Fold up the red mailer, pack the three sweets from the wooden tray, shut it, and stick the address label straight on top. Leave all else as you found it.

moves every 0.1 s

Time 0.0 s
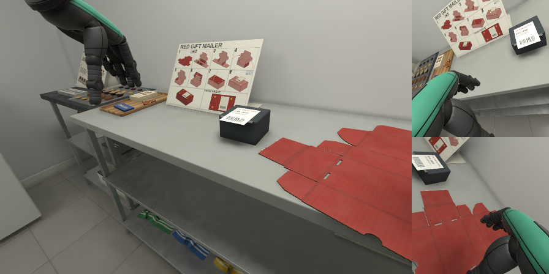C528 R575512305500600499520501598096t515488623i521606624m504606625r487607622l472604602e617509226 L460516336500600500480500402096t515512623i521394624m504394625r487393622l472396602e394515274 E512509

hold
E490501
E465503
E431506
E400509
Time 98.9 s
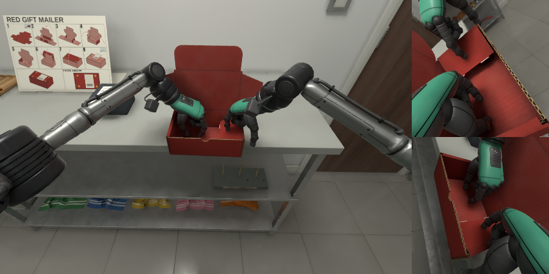C544 R525595352505600495430507571053t515500624i515594625m506543575r490541566l479539559e599563281 L490606366500600501400500502016t515474624i515430625m506457575r490460566l479461560e428557296 E500538

R505502507498489498500 Lt499503501
hold
Ri499494500
R501502503 Lt499504500
R501502504500499499500t500504500i499496500 Li500499501
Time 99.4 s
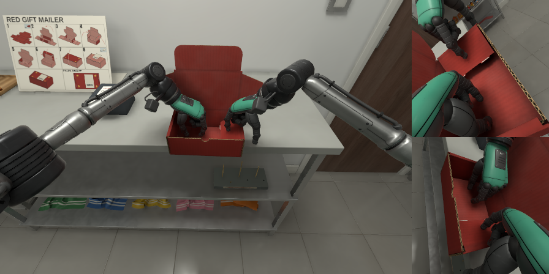C544 R526595353506600494425508566052t515501624i515592625m506543575r490541566l479539559e598562282 L490606366500600501400500502016t515475624i515430625m506457575r490460566l479461560e428557296 E500538

R500503506499493497500t500506500i500494500 Lt499505500
R500503509497487495500t500506500
R499504511497484494500t500506500i500494500
R499504511497483493500t500506500i500494500 Li500497501
R498504511497483493500t500505500i500494500 Lt498504501
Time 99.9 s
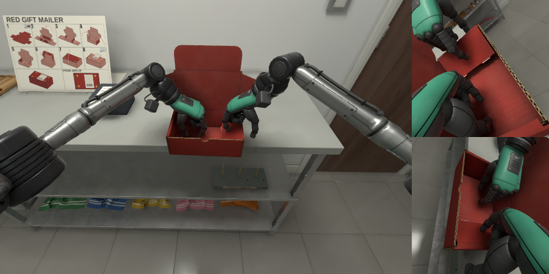C544 R526595356517598494412518545039t515510624i515586625m506543575r490541566l479539559e592560288 L490606366501600501400501502017t515476624i515431625m506457575r490460566l479461560e428557296 E500538

R498504511497483493500t500505500i500499500
R498504510497483494500
R498503510497483494500t500503500 Li500497501
R498503509497486493500t500503500
R497504507498489493500t500503500 Li500496501
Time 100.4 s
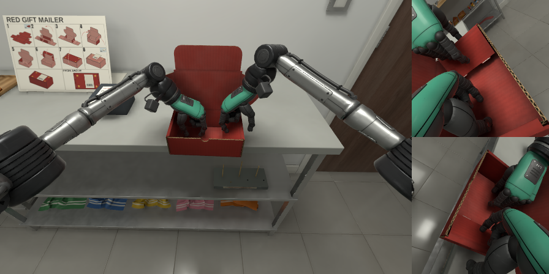C544 R525596360529595495406530517034t515515624i516586625m506543575r490541566l479539559e582556295 L490606366501600501400501501017t515476624i515431625m506457575r490460566l479461560e428557296 E500538

R496504505499493494500t500503500
R496505503499496494500t500503500 Lt498505501
R497504503499498494500t500503500
R496505503499498493500t500503500
R496505503499498494500 Lt498506501
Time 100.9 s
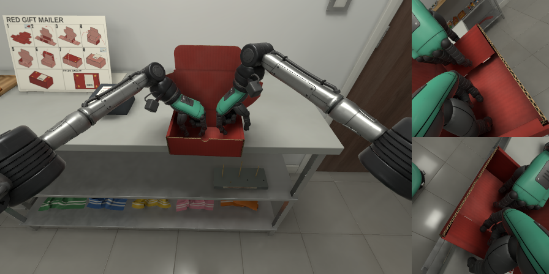C544 R523597361540592496409540510030t515520624i515586625m506543575r490541566l479539559e575553297 L490606366500600501400500501017t515475624i515431625m506457575r490460566l479461560e428557296 E500538

R496504502499498494500t500502500 Li500496501
R498504502499498495500t500502500
R499505502t500502500
R501504502499500498500t500504499i500492500 Lt497507501
R502504502500500498500t501517496i501479498m500500497r500500498l500501498
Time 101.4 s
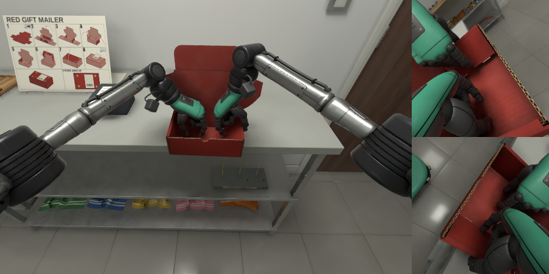C544 R523598360545589496411545508026t515522624i515583625m506543574r490541566l479539559e572552298 L490606366500600501400500501017t515475624i515431625m506457575r490460566l479461560e428557296 E500538

R502504503500500498500t503529491i503467494r500500497l501500497 Li500495501
R501504503500500498500t503529490i503470493m500500497r500500497l501500497
R499504502499500498500t503533488i502478493m500500497r500500497l501500498
R500505502t503533488i502480494m500500497r500500497l500500498
R501505503500500500500m500500497r500500497l500500498
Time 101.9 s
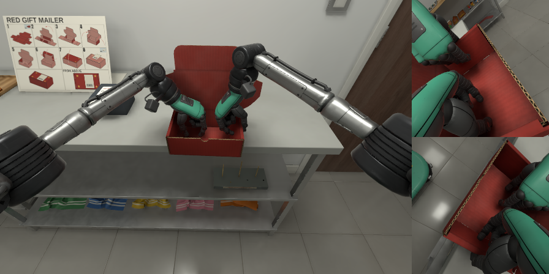C544 R524598360547588496412547508010t514530623i515566624m506543569r490540561l479539555e572552299 L490606366500600501400500501017t515475624i515431625m506457575r490460566l479461560e428557296 E500538

R501505503500500501500t505532487i504479493m500500497r500500497l500500498
R502505503500500502500m500500497r500501497l500501498 Lt497508500
R502505503500500503500 Li500494501
R502505502500500504500t504528488i503477491m500500497r499501498l500501498 Lt497508501
R501504502500500504500 Lt498506501
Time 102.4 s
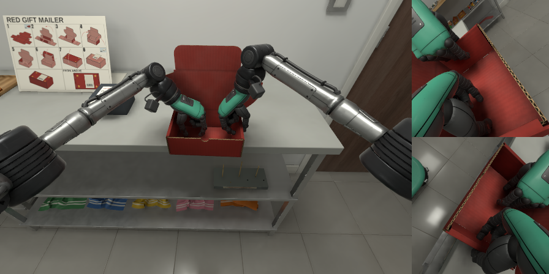C544 R526598361540591498409540508004t516535622i517564623m506543564r490541557l479541552e576554297 L490606366500600501400500501019t514478624i515430625m506457575r490460566l479461560e427557296 E500538

R501504502500500505500
R501503502500500505500t503529488i503478492m500502499r500501499l500501499 Lt499505501
R500502502500500506500i502482493
R500501502500500507500t503527488i502483494r500502499 Li500494502
R500502503500500508500i503482493e509502496
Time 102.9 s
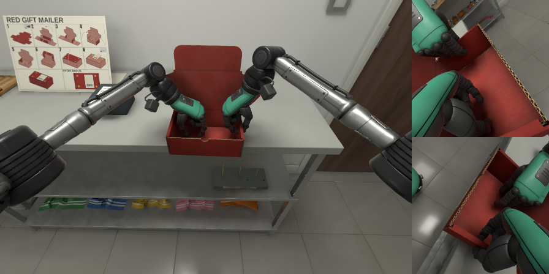C544 R527598360530595498405530509000t515540622i516559623m506545563r490543556l478542551e580556295 L490606366500600501400500501019t514478625i515431625m506457575r490460566l479461560e427557296 E500538

R500502503500500508500 Lt499504501
R500502503500500508500 Li500493501
R501501503500500507500
R500501503500500505500i503480491 Lt500503500
hold
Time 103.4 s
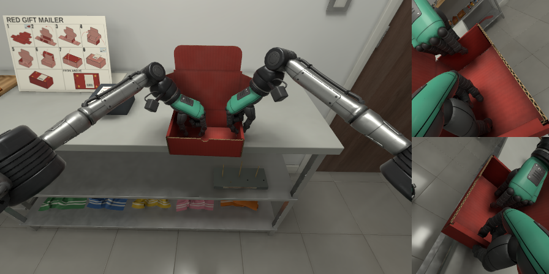C544 R527598361519598499402519509000t516541621i519560624m506545563r490543556l478542551e584557293 L490606366500600501400500501019t514477625i515430625m506457575r490460566l479461560e427557296 E500538

Rt503526488i502476489
hold
R498503501t502523490i500478491
R498505502499499499500t502518492i500483493 Lt500502500
R499509502499499497500t502515494i500487495
R499512502499500497500t502513495i500490496
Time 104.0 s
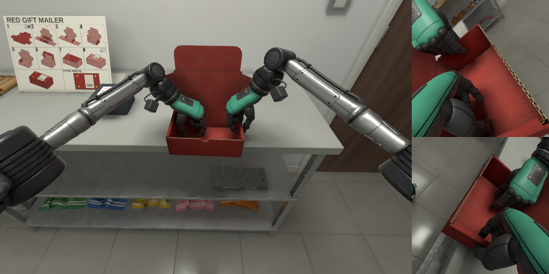C544 R527598361521598499403521508000t516541622i517560624m506545563r490543556l478542551e583557293 L490606366500600502400500502019t514477624i515430625m506457575r490460566l479461560e427557296 E500538

R500513503499500497500t502511496i500492498
R501515503499500496500t502511496i500495499
R502515503499500496500t502510496i500496499 Lt501502501
R502516502499500496500t501510497i500496499
R502517502t501509497i500497499
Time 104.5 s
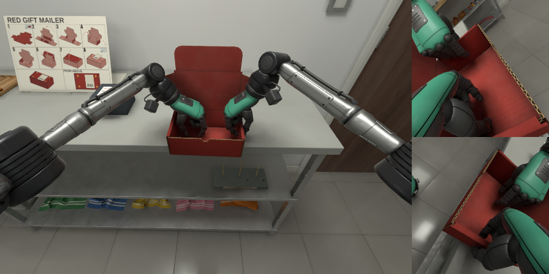C544 R527601361526597499404526508000t516539623i516560624m506545559r490543556l478542551e582557294 L490606366501600502400501502019t514476624i515429625m506457575r490460566l479461560e428557296 E500538

R503516502499501497500t500509497i501495498
R503515502498501498500t500509497i501496499 Li500496501
Lt502503501
R504514502498500500500
hold
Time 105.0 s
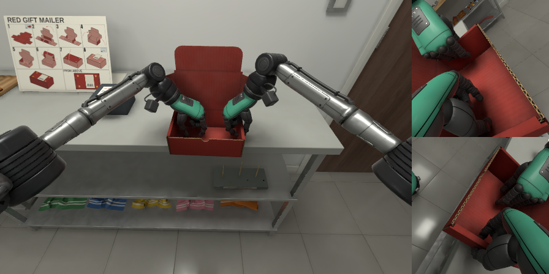C544 R527601361528596499404528509000t516538624i516559623m506545558r490543556l478542551e582557295 L490606366500600502400500502018t514476625i515429625m506457575r490460566l479461560e428557296 E500538

Li500497501
R504513502 L498517500
R503508502499500500500t500509497 L498513500t503503500
R502504503500500500500i500497499 L498508500i500497501
R501503503 L498507499498499502500i500498501
R501502502500499500500 L498506498t500499500
L498506497499498502500t498498500
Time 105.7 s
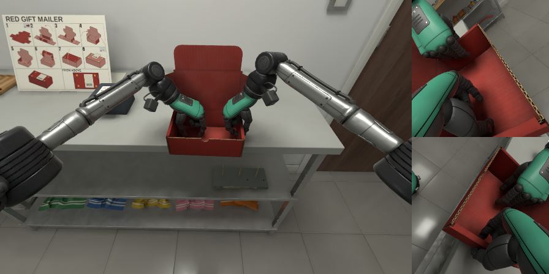C544 R527601360528596500404528508000t516538624i516559624m506546560r490543556l478542551e582557294 L490606365500600501400500501021t517479625i514428626m506457575r490460566l479461560e426557295 E500538

R501503501500498500500t500510497i501495499 L498507496499498502500i501499500
R501503501500498500500 L499507495499498501500i501500500
R500503500500498500500 L499507495i502501500
Rt499509497 L498507495499499502500i502502500
R500503500499498500500 L498506495499499502500
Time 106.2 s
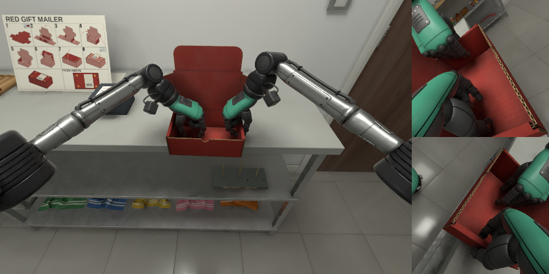C544 R527601360528596502404528505000t516538624i516559624m506546560r490543556l478542551e582557293 L489606364500600501400500497020t515477625i515427626m506457575r490460566l479461560e423558294 E500538

Li501503500
Li501503500
hold
Li501504500
hold
B504500499
Li502505499 B512500499
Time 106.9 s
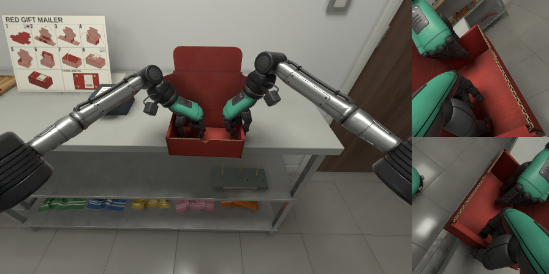C544 R526601360528596502404528503000t516538624i516559624m506546561r490543556l478542551e581557294 L489606363499600501400500496019t515477625i515429626m506457575r490460566l479461560e423558293 E500538

Rt499510497i501494498 L499507500 B520499498
B526499497
Li499502500 B531499496
L498506502499499501500i499501500 B533499495
B533499495
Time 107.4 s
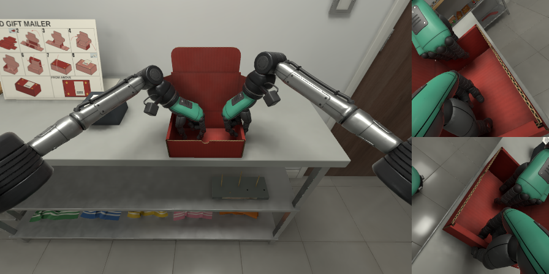C544 R526601360528596502404528503000t516538624i516559624m506546561r490543556l478542551e581557292 L489606362500600500400500496018t515477625i516432625m506457575r490460566l479461560e423558292 E500538

Lt500499500i499500500 B530499496
B526499497
Li498499500 B519499498
Lt499499499 B511499498
Li499498500
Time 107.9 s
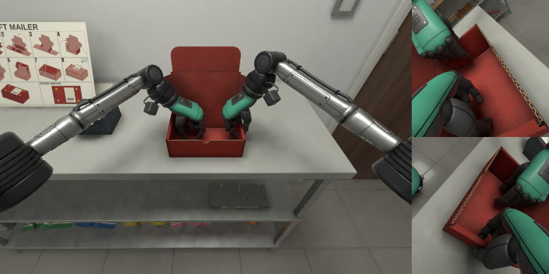C544 R526601360528596502404528503000t516538624i516559624m506546560r490543556l478542551e582557293 L489606362499600500400499496017t515477624i515433625m506457575r490460566l479461560e423558293 E500538

Li499497501
Lt499499500
Lt500500501i499497501
hold
Li499496501
hold
Lt500501500i499495501
hold
Lt501502500
R501501501 L501501501500500500500i499494501
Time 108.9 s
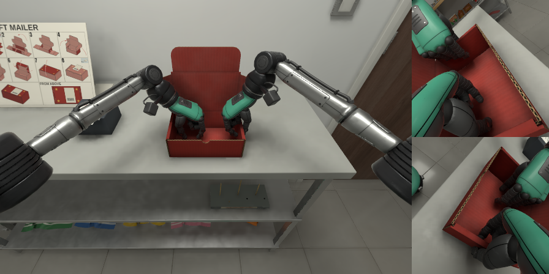C544 R526601360529596501404529503000t516538624i516559624m506546561r490543556l478542551e581557294 L489606363500600500400500496017t515476624i515432625m506457575r490460566l479461560e423558293 E500538

L501504501
L501508501
Lt500499500
R500501501500500500500 L499509500
hold
Li500495501
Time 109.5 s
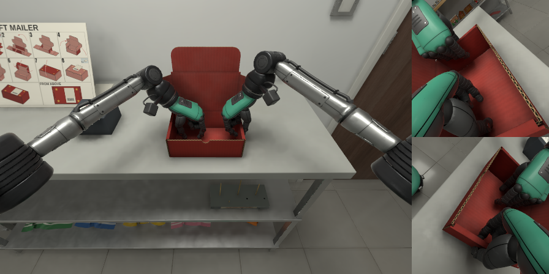C544 R526601360529596502404529503000t516538624i516559624m506546561r490543556l478542551e581557294 L489606363500600501400500496019t515477624i515430625m506457575r490460566l479461560e423559293 E500538

Rt500508498i500495499m500500501
R501500501499500501500t500503499i500498499 L499511500t499499500
Rt500499500i500501500 L499512500t499498500
R502499501499500501500t500499500 L499514500
R502499501498500501500t500498500i500502500
R502496502499500503500t500498500i500502500 L500515500t498498500
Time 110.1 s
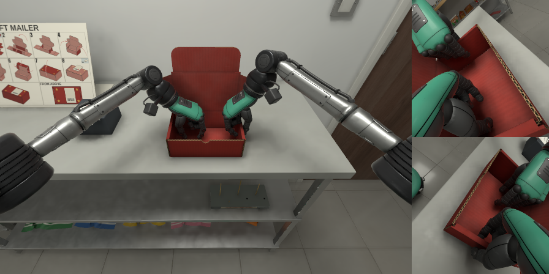C544 R527600360528596500404528503002t515537624i516562624m506546562r490543556l478542551e581557294 L489606363501600501400501496019t516477625i515430626m506457575r490460566l479461560e423559294 E500538

R502493503499501505500t500492500i500506500m500499502r500499502l500499501
R502488503499502507500t500485500i500515501m500499505r500498504l500499504 L499516500i499496501
R502485502498503508500t500481500i499518501m500499506r500497505l500499503
R502481501496507504500t500480500i499519501m500500506r500499506l501499505
R502478501494512500500t500481500i500518500m500500506 L499516500t498497499
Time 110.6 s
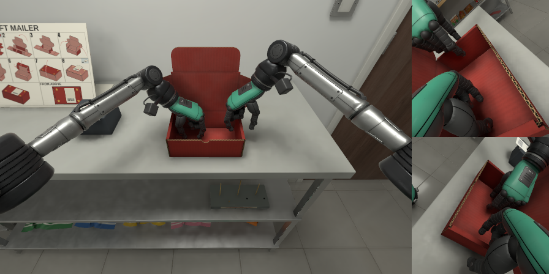C544 R527593360518598496402518508032t515516625i515582626m506544568r490540561l478540555e583556294 L489606363500600501400500496019t515477625i515431626m506457575r490460566l479461560e423559294 E500538

R502476501492515497500t500482500i500517500m500499505r500501503l500500503
R503477501491517496500t500484500i500514499m500499504r500500502l500500502
R507480501491517497500t500484498i500511498r500500502
R511485501491517499500 Lt498496500
R515491501492517502500r500499501l501500501 Li500495501
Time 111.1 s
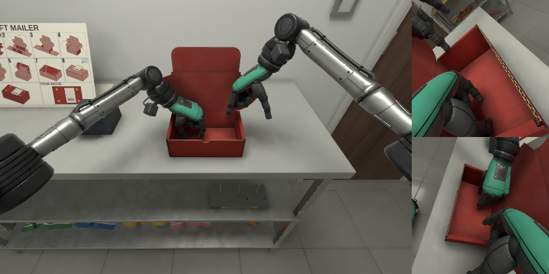C544 R530581358518596476409525533069t515490623i515605624m506543574r490541565l478540558e584550295 L490606363501600501400501496019t515477624i515431626m506457575r490460566l479461560e423559294 E500538

R518495501492517505500
R520497501492517506500t500499500l500499501 Lt498496499i500495500
R519497501492517506500
R518497502493517506500
R518497502493517506500e517501490 Lt497496500
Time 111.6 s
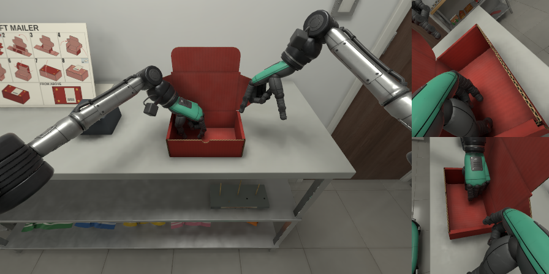C544 R538578357499592461421523556072t515488623i515606624m506543574r490540566l478539560e591552291 L489606363500600501400500496019t515477624i515429625m506457575r490460566l479461560e423559294 E500538

R518497501493517506500
R518496501492517506500 Lt497495500i499496501
R518496502492518506500
R517496502493517506500
R517496502493517506500
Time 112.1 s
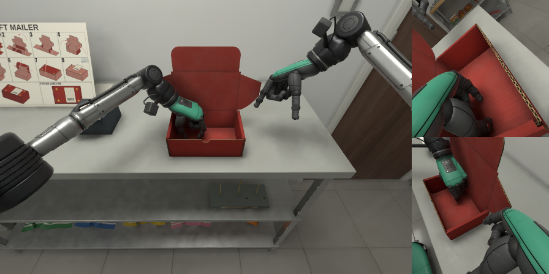C544 R547575356476586454439524576072t515488623i515606624m506543574r490540566l478539560e599553286 L489606363500600501400500496018t515476624i515429625m506457575r490460566l479461560e423559294 E500538

R517496503492517506500 Li500497502
R516495503492517506500
R515495503492517506500
R516495503493517506500
R515496504493517506500 Lt499497500
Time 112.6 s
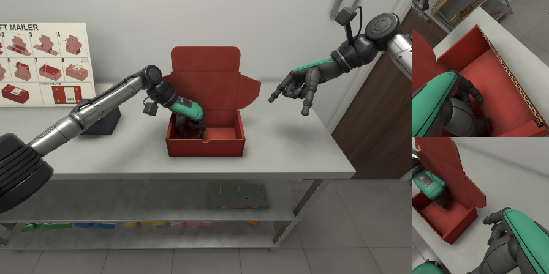C544 R554571356453576455463529588072t515488623i515606624m506543574r490540566l478539560e605554280 L490606363501600501400501496016t514475624i515431626m506457575r490460566l479461560e423559294 E500538

R510498506493517506500
R505500510493517507500 Lt499498500
R497504514494517508500
R491505518495518508500 Li499495500
R487507519496518508500e500505497 Lt500499499
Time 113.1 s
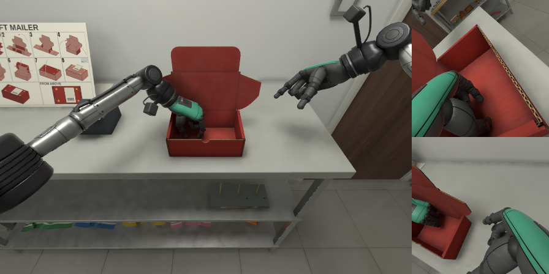C544 R554571361431564466487536592072t515488623i515606624m506543574r490540566l478539560e607556276 L490606363501600501400501496016t514475625i515431626m506457575r490460566l479461560e423559294 E500538

R486507519496517508500e499505498
R487508519495517509500e498506499
R487507519496516508500 Lt500499500i499495501
R492504513498511505500
R497503506 Lt501499501i500494501
